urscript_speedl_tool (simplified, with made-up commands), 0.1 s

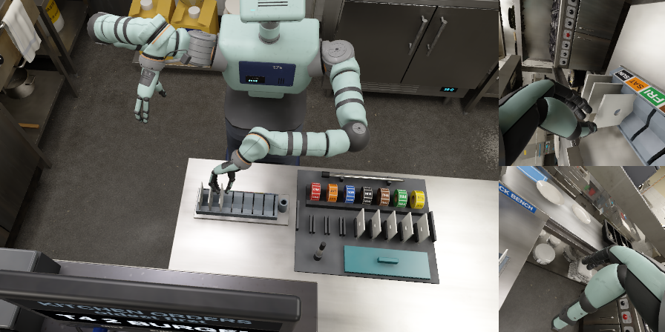R -259 887 696, 0 100 0, -45 0 -89, 81, tips 13 -10 103, 18 89 104, 3 90 105. L -80 1127 563, -7 85 -52, 100 3 -8, 13, tips 12 -26 105, 20 -52 106, 6 -52 105. Base. Camera 1249, 0 87 50, 100 0 0

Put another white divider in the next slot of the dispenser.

right: speedl(in_tool([0.000, 0.000, 0.000, 0.00, 0.00, 0.00]), a=5)
right: rq_move(0)
right: set_thumb([0.000, 0.000, 0.000])
right: set_index([0.000, 0.000, 0.000])
right: set_middle([0.000, 0.000, 0.000])
left: speedl(in_tool([-0.034, 0.193, -0.011, 0.00, 0.00, 0.00]), a=5)
left: rq_move(202)
left: set_thumb([0.000, 0.000, 0.000])
left: set_index([0.000, 0.000, 0.000])
left: set_middle([0.000, 0.000, 0.000])
set_base([0.000, 0.000, 0.00])
